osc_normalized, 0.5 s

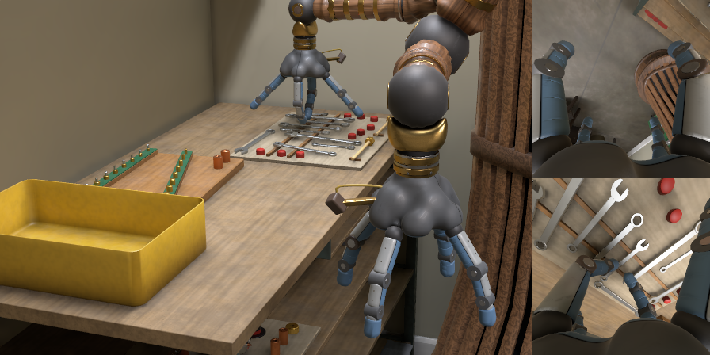R 32 -758 64, 0 0 -100, 74 67 0, 20, tips 0 -20 179, 146 0 157, 0 20 179, -146 0 157. L 477 328 105, 0 0 -100, 44 -90 0, 195, tips 0 110 179, 110 0 179, 0 -110 179, -110 0 179. Base. Camera 1157 1236 653, -43 -85 -32, -89 46 -2

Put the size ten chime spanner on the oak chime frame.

[-0.020, 0.028, -0.203, 0.001, 0.002, -0.014, 0.79, 0.000, 0.000, 0.000, 0.000, 0.000, 0.000, 0.000, 0.000, 0.000, 0.000, 0.000, 0.000, 0.000, 0.000, 0.000, 0.000, 0.000, 0.000, -1.00, 0.000, 0.000, 0.000, 0.000, 0.000, 0.000, 0.000, 0.000, 0.000, 0.000, 0.000, 0.000, 0.000, 0.000, 0.000]
